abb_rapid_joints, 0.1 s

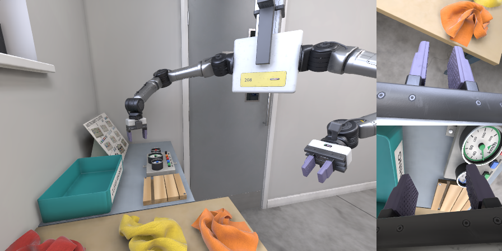R joints 46 78 -72 92 81 -65 -51, 414 -553 1031, 0 0 -100, -91 42 0, 68. L joints 58 59 -101 118 -17 -35 89, 481 205 1054, 75 -43 -50, -50 -87 0, 29. Torso joints 554. Base. Camera 1034 122 1292, -84 -49 -22, -50 87 -1
T_ROB_R: MoveAbsJ [46.3,78.4,-72.4,91.7,80.5,-65.1,-51.2], vmax, fine, tool0;
T_ROB_R: g_MoveTo 68.4;
T_ROB_L: MoveAbsJ [57.5,59.2,-100.6,118.2,-16.6,-34.8,89.1], vmax, fine, tool0;
T_ROB_L: g_MoveTo 28.7;
Set_torso [554.0];
Set_base [0.0,0.0,0.0];

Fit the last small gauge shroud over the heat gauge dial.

Stop;
